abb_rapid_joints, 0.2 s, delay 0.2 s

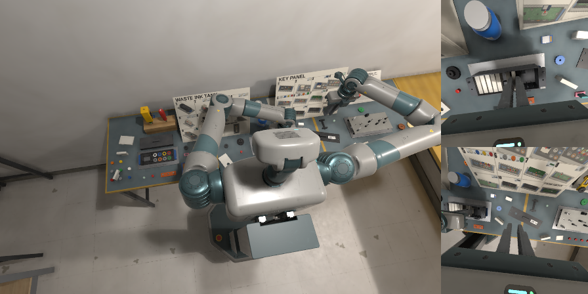R joints 113 84 -113 127 -89 88 -137, 415 -462 260, 0 0 -100, 0 -100 0, 16. L joints 73 -15 -105 89 -106 81 -73, 394 -224 59, 0 2 -100, 0 -100 -2, 7. Torso joints 849. Base. Camera -93 177 1265, 38 -5 -92, -16 -99 -1
T_ROB_R: MoveAbsJ [112.5,84.3,-112.8,127.5,-88.6,88.3,-137.1], vmax, fine, tool0;
T_ROB_R: g_MoveTo 15.8;
T_ROB_L: MoveAbsJ [73.1,-14.8,-104.6,88.5,-106.3,80.6,-73.3], vmax, fine, tool0;
T_ROB_L: g_MoveTo 7.4;
Set_torso [848.9];
Set_base [0.0,0.0,0.0];

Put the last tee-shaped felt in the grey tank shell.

T_ROB_L: MoveAbsJ [73.0,-14.8,-104.7,88.4,-106.3,80.6,-73.4], vmax, fine, tool0;
T_ROB_L: g_MoveTo 22.4;
Set_base [-0.1,-0.1,0.0];
